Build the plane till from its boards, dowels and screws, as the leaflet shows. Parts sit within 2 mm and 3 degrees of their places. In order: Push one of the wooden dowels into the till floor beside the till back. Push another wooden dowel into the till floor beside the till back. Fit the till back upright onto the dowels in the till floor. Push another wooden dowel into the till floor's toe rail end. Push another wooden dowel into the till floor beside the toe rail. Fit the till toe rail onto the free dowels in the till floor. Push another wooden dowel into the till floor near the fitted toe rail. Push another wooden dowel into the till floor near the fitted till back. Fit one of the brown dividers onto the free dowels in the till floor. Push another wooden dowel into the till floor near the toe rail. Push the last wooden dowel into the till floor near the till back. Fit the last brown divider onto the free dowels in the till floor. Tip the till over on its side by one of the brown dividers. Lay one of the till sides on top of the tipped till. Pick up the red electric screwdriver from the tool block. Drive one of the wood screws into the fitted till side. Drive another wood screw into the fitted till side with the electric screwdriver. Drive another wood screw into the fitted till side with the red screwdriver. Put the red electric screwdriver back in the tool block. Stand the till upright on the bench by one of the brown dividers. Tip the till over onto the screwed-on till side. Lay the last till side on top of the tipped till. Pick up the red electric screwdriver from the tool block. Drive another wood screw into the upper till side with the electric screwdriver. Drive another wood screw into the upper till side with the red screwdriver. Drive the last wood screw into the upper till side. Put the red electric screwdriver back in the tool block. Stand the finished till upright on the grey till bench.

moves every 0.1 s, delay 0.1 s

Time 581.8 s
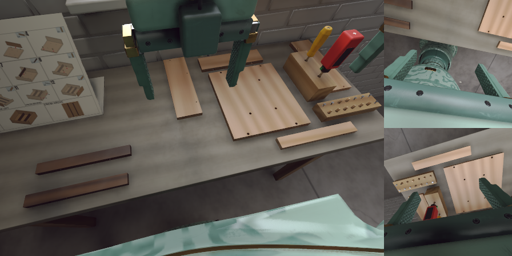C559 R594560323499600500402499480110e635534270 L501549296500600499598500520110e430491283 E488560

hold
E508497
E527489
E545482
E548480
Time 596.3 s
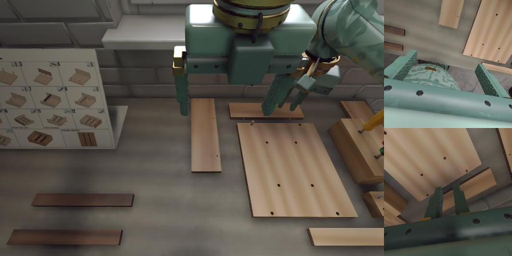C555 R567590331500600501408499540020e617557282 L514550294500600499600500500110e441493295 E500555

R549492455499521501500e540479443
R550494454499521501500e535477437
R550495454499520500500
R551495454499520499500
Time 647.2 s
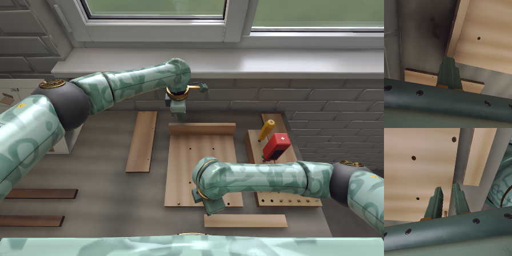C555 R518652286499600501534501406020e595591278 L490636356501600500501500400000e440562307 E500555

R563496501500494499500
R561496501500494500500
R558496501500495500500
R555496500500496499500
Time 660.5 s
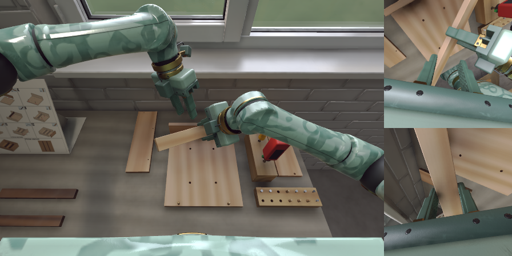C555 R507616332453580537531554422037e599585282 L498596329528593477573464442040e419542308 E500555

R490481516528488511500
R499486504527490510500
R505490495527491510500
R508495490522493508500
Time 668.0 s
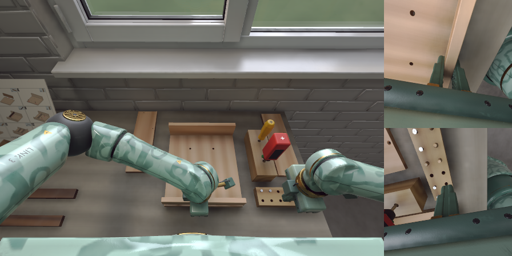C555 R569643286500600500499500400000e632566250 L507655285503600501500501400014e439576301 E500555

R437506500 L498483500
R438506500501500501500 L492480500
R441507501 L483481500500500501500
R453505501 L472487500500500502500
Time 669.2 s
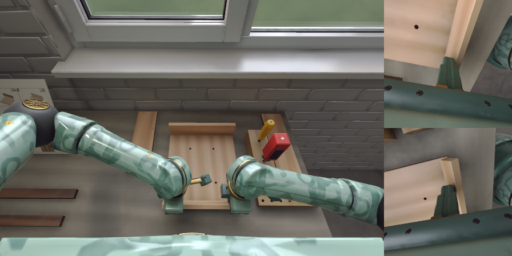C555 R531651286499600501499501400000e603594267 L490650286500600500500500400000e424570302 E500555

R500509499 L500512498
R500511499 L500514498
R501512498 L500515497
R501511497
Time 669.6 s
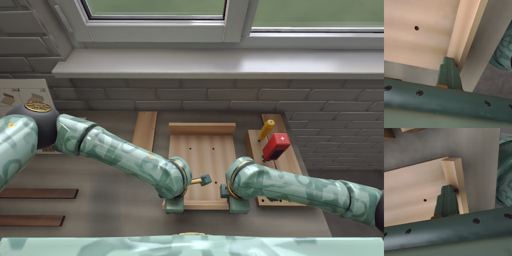C555 R531653287499600502499502400000e602595266 L490652286500600500500500400000e424571302 E500555

L499512496
hold
hold
R501506498 L499509497
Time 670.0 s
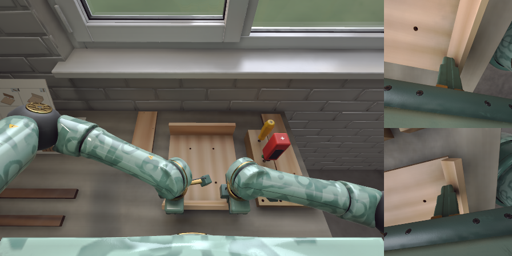C555 R531653287499600502499502400000e602595266 L490652286500600500500500400000e424571301 E500555

R501505498 L499508497
R501503498 L499506498
R501501498 L499503497
R501498497 L499501497
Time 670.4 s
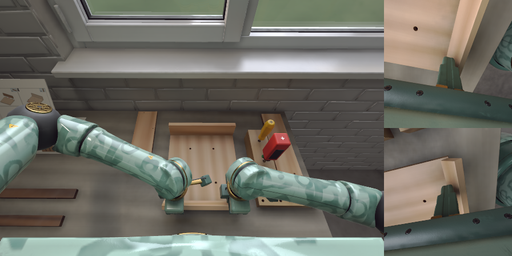C555 R531653286499600501499501400000e602595266 L490652286500600500500500400000e424571301 E500555

R501496497 L499499497
R501494498 L499496497
R500491499 L500492498
R500487500 L500487499
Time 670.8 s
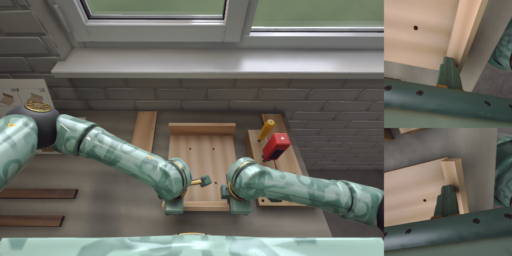C555 R532651286499600501499501400000e603594266 L490651285500600500500500400000e424571301 E500555

R500483500 L500484500
R500481500 L500481500
R500482500 L500481500
R500486500 L500485500
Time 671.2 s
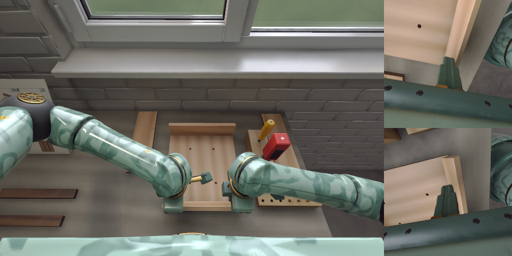C555 R532643286499600501499501400000e604592270 L490643285500600500500500400000e424565304 E500555

R500490500 L500490499
R500495499 L500495500
hold
hold
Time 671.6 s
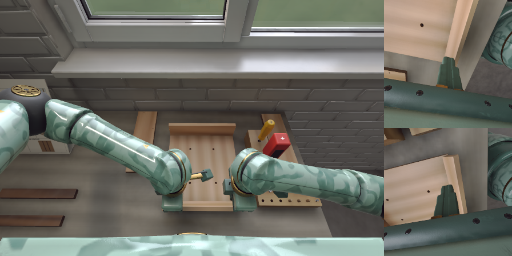C555 R532641286499600501499501400000e604591271 L490640285500600500500500400000e424563305 E500555

hold
R498500510497496500500
R495500522494492500500
R492500536490488500500e483496523
R490500546486484501500e476495527
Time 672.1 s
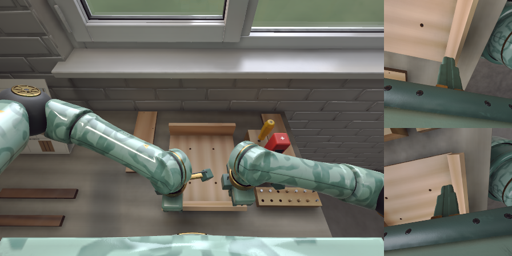C555 R531641290499600497505497400000e602590274 L490640285500600500500500400000e424563305 E500555

R489499549485482503500
R489499550486482504500
R490500549487483505500
R491500548487484505500
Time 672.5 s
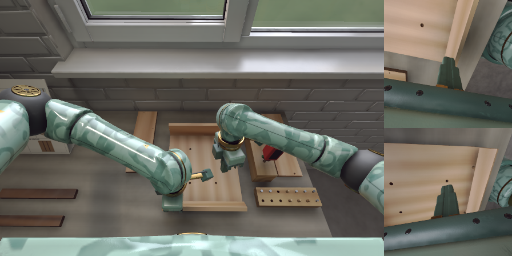C555 R526641310500597476530477407000e590587286 L490640285500600500500500400000e424563305 E500555

R492499540489487504500
R494499527493491503500
R497500514497495502500
hold
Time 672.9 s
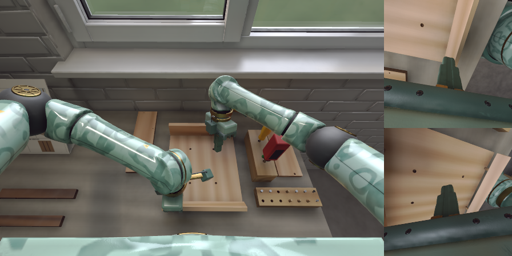C555 R523640326500591459548464420000e573582296 L490640285500600500500500400000e424563304 E500555

hold
hold
B499500500
B491500500
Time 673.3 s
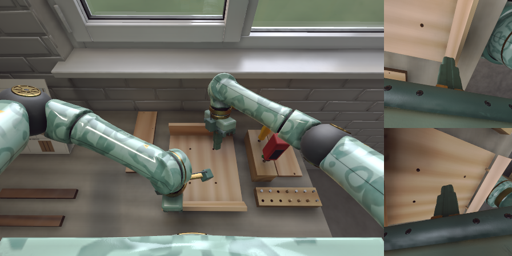C555 R522641327500591459550464421000e572581297 L490640285500600500500500400000e424563305 E500555

B477500500
B462500501
B451500501
B445501501
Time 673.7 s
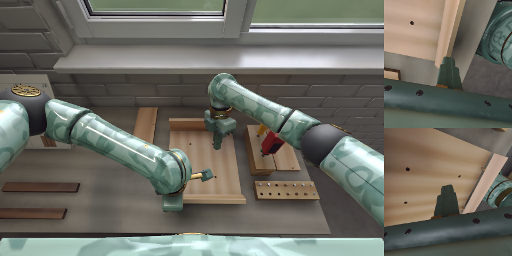C555 R522641327500591459550464421000e572581296 L490640285500600500500500400000e424563303 E500555

B445501501
B452500501
B466500500
B481500500
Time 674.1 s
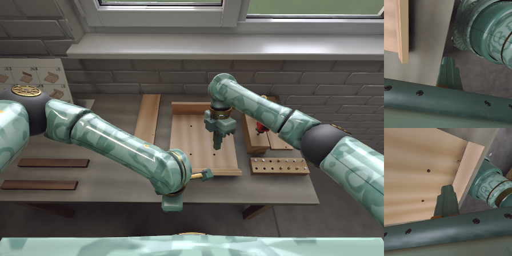C554 R523640328500591459550465421000e572582298 L490640286500600500500500400000e424563306 E500555

hold
hold
hold
hold
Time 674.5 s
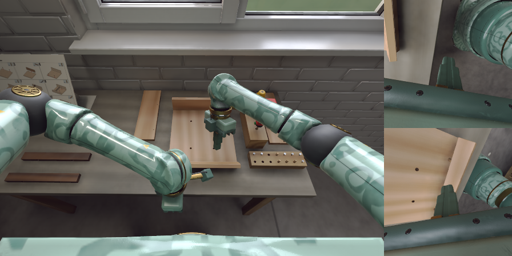C555 R523641327500591459550464421000e572581296 L490640285500600500500500400000e424563304 E500555

R500499499 L501500500501500500534
R501499502500496502500 L507502509506500500500
R503498506500491504500 L515505520512500500500
R505497510500485507500 L526509532519500500500
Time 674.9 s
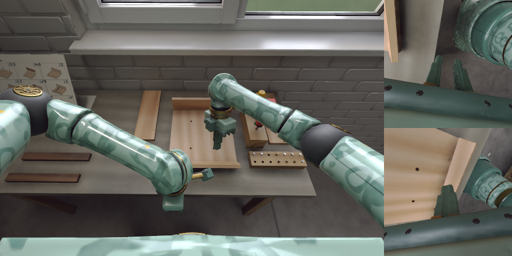C555 R523641328500591459552465422000e572581297 L491641287500600504500504400034e425564305 E500555

R506496513500479509500 L534511542525500500500
R507497515501476511500 L537510546528500500500
R507499515501476511500 L534508542527500499500
R507501515500476511500 L526506531521500499500
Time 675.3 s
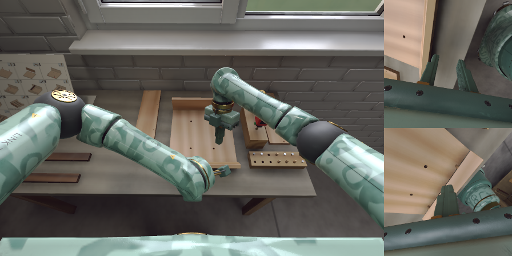C555 R525639333500591459575473440000e569580298 L504645303499594535500535406034e440567305 E500555

R506501514500477510500 L517503521514500499500
R505502511501481508500 L508501511
R503502507501487506500 L502500503502501500500
R502501504
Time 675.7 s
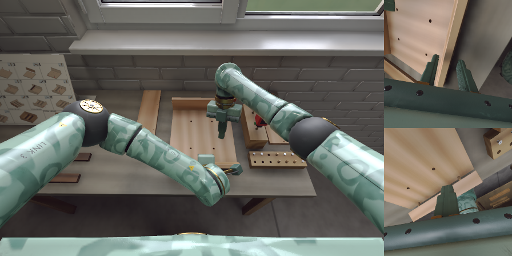C555 R528640339500591459593485467000e564579299 L512647313499584554501554416034e449571303 E500555

hold
hold
hold
L500503502
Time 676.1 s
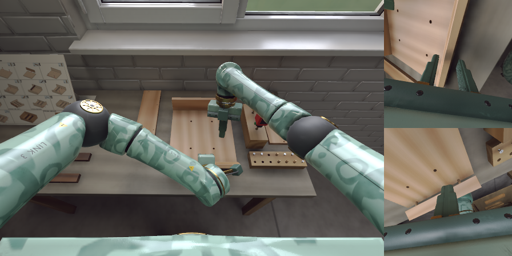C555 R528640340500591459595488472000e563578300 L512647313500584554500554416034e449571303 E500555

R500499499500499500500 L500506504
L500510507
L500513509
R500500500 L500514509
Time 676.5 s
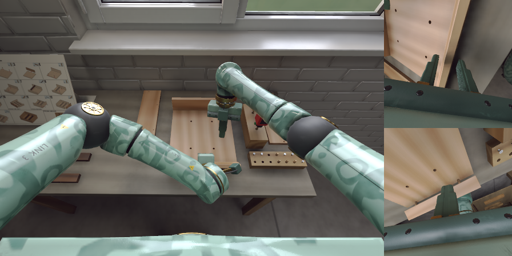C555 R528640340500591459596488473000e564578300 L512650315499584554500554416034e449572302 E500555

L500512508
L500508506
L500505504
hold
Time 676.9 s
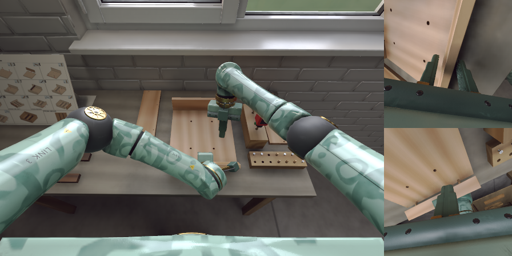C555 R528640340500591459596488473000e563578300 L512655319499584554500554416034e449574301 E500555

L500501500
hold
L500500500500499500466
L500499500
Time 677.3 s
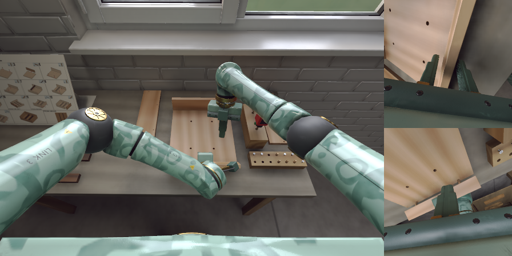C555 R528640340500591459596488473000e563578300 L512656319499584554501554416034e450574301 E500555

hold
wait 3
L500499498497500500500
L500498499494500500500
L500497499490500500500
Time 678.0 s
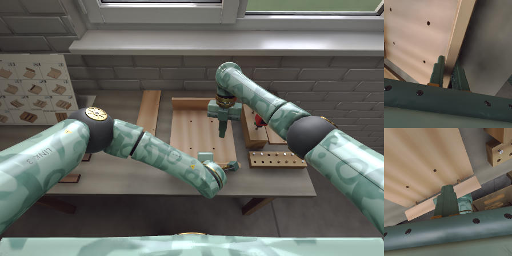C555 R528640340500591459596488473000e563578299 L512655319499584553501554416014e449574301 E500555

L500496500486500500500
L500495501484500500500
L499494501484500500500
L500494500484500500500
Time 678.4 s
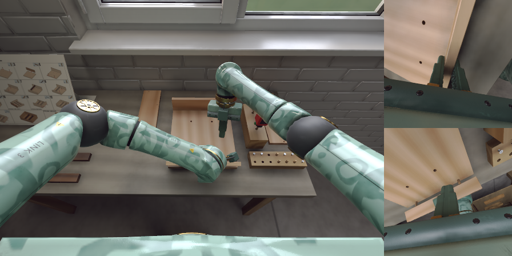C555 R528640340500591459596488473000e563578300 L512654319499593537501537407014e447570303 E500555

L500494501483500500500
L500495502483500500500
L500495502485500500500
L500496501488500499500
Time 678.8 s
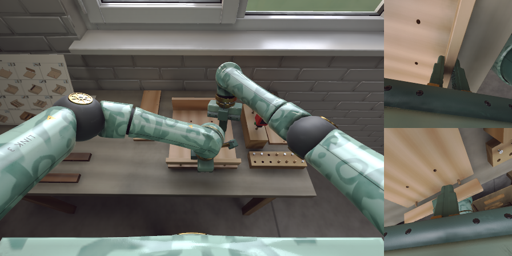C555 R528640340500591459596488473000e563578300 L512652319499599512501512401014e446568305 E500555

L500496500492500499500
L500498500
hold
hold
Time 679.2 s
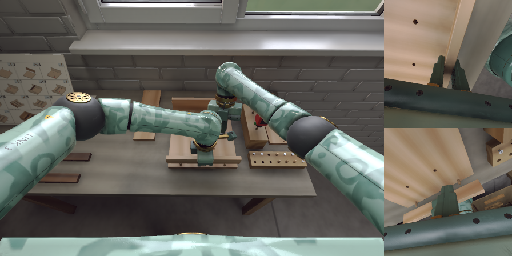C555 R528640340500591459596488473000e563578300 L512651320501600499500499400014e446568305 E500555

hold
L500501500
L500503500500500501500
L500505500
L500506500
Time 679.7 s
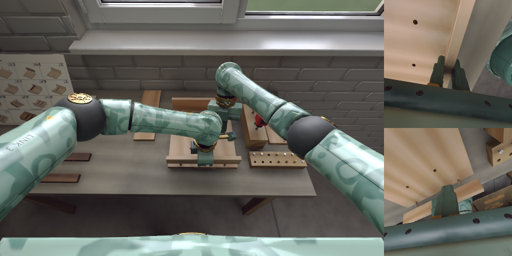C555 R528640340500591459596488473000e563578300 L512652320500600499501499400014e447568304 E500555

L500507500
L499507500
L500507499
L500507499
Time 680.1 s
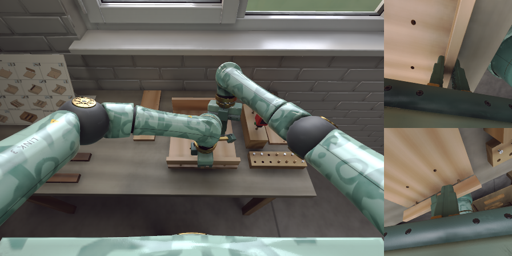C555 R528640340500591459596488473000e563578300 L512655320500600499501499400014e448570303 E500555

L500508500
L500511500
L500511500500500500500e504503498
L499511500
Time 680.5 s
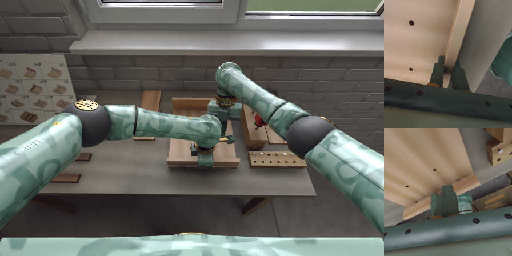C555 R528640340500591459596488473000e563578300 L512656320500600499500499400014e449571303 E500555

hold
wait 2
L500508500
L500505499500500500512
L500501499
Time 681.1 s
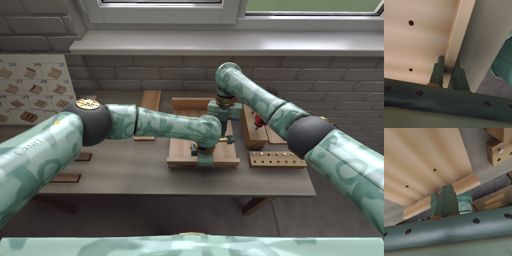C555 R528641340500591459596488473000e563578300 L512656320500600499500499400014e449570304 E500555

R501500499501501500500 L500496499500500501500
R501501494504502499500 L500485500
R502504487508504498500 L498479500
R504508478513507498500 L490478500
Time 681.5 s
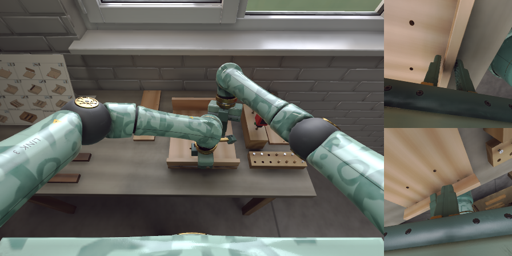C555 R528641339500592461595488471000e566580298 L512654320499600499500499400026e449569304 E500555

R505510471517509498500 L480480500
R506511467519510498500 L466487500
R504510467519510498500 L456493500499500500474
R503507474515508499500 L459498500
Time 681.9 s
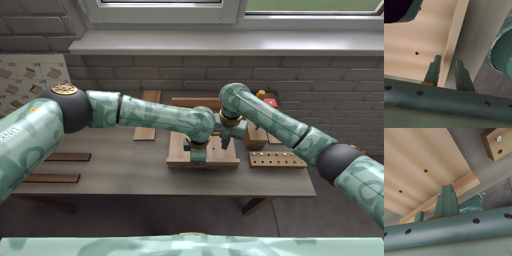C555 R530645329500599484590493458000e583589287 L503647320499600500500500400026e438563306 E500555

R501504483510506500500 L470501500
R501507491 L485505500
R501511497 L495510500
R500512500 L499512500
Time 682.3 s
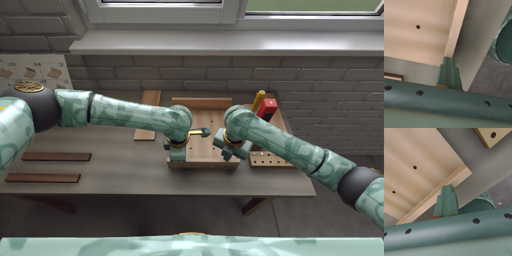C555 R532648321500600501586500449000e591594278 L491647320499600499500499400000e427562306 E500555

R500510500 L499511500
R500512500 L500511499
R500516500 L500515500
R500517500 L500516499
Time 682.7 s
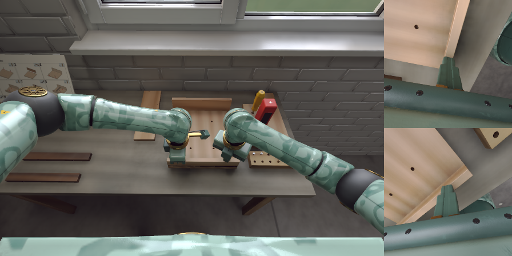C554 R532651322500600501586501449000e591595278 L490650321499600500500500400000e427565306 E500555

R500517500 L500516499
hold
hold
hold
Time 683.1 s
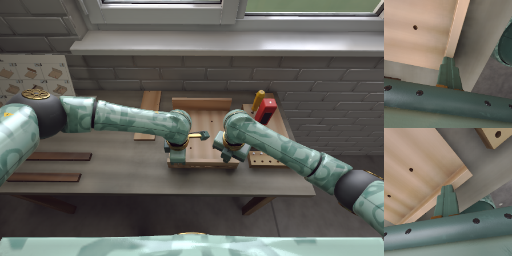C554 R532652322500600501586501449000e590595278 L491651322499600500500500400000e428566306 E500555

R500516500 L500514499
R500518500 L500516499
L500517499
L500517499
hold
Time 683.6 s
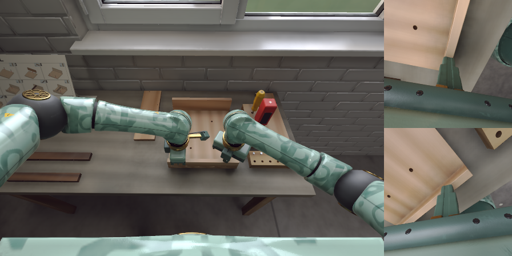C554 R532652322500600501586501449000e590595278 L491652322499600500500500400000e428566306 E500555

hold
R500513500500500500500e497507494 L500513499
R500508500 L500508499
R501497501 L499498499500500500500
R504485502500500500520 L497487497500500499500
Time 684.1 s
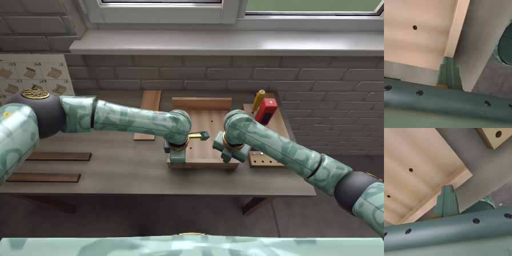C555 R532652321500600500586500449000e590596276 L490651321499600499500499400000e427565305 E500555

R512471503 L489478493500500494500
R522465503 L480477486500500489500
R535468505 L468484480500500483500
R545475508 L461490475499500479500
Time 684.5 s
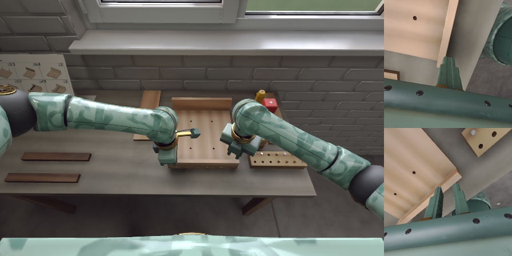C555 R539640322500600501586501449020e596591278 L484643317510599500500500400000e416562303 E500555

R551484509e532484487 L456492472499499476500
R552493508 L457492472499499477500
R553505508 L466493477500500481500
R552514509 L477495485500500487500
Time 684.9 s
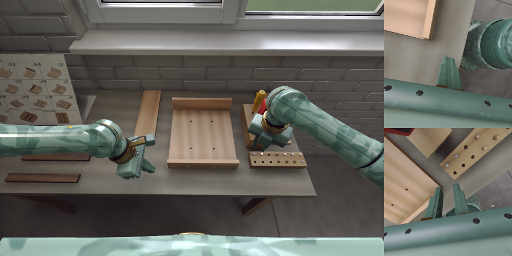C555 R560635326499600501586501449020e609584274 L467640306541591500501499400000e386561283 E500555

R550523509 L488498493
R544527507 L496500498499500498500
R533523505
R521517503
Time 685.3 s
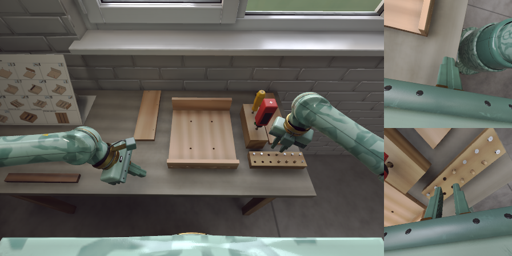C555 R580645329499600500586501449020e615583266 L462639303549587499501499400000e377559273 E500555

R510509502
hold
hold
L500500499
R500501499
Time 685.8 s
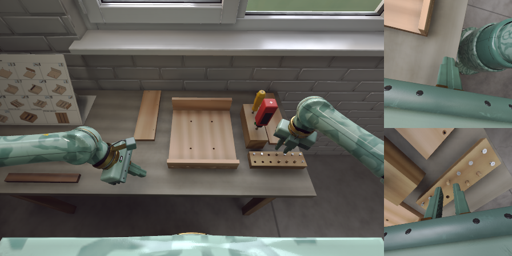C555 R584648330500600500586501449020e616583265 L462639303549587499501499400000e378559273 E500555

R500504499
R500509499
R499514499
R499517499500499500500
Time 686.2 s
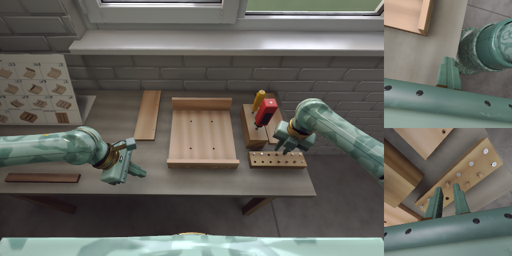C555 R584651330500600500586500449020e616584265 L462639303549587499501499400000e377559273 E500555

R499517499
R500514499500500500500
R500509500
R500505500
